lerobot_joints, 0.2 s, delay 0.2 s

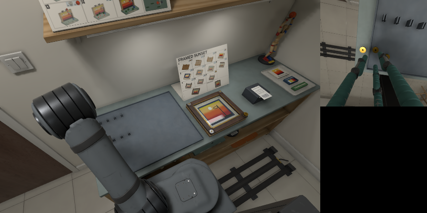R joints -86 67 36 122 -8 25 141, 370 256 84, 0 -1 -100, 80 -60 1, 41. Torso joints 754. Base. Head -26 50. Camera 8 135 824, 58 -28 -77, -43 -90 0
{"j1.pos": -85.6, "j2.pos": 66.6, "j3.pos": 36.2, "j4.pos": 122.2, "j5.pos": -8.3, "j6.pos": 25.2, "j7.pos": 141.3, "grip.pos": 32, "t1.pos": 754.4, "forward.pos": 0.0, "left.pos": 0.0, "turn_left.pos": 0.0, "pan.pos": -25.6, "tilt.pos": 50.4}

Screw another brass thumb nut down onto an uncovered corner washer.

{"j1.pos": -86.3, "j2.pos": 61.1, "j3.pos": 44.5, "j4.pos": 116.1, "j5.pos": -5.2, "j6.pos": 22.1, "j7.pos": 140.0, "grip.pos": 32, "t1.pos": 754.4, "forward.pos": 0.0, "left.pos": 0.0, "turn_left.pos": 0.0, "pan.pos": -25.5, "tilt.pos": 50.4}
